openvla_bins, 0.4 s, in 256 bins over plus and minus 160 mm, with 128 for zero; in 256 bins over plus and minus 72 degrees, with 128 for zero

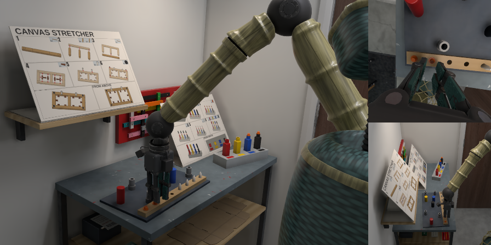R -84 231 1089, -4 97 25, 70 -15 69, 24. Base. Camera 1368, 5 -97 -25

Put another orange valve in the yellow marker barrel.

128 129 129 128 128 128 54 128 128 128
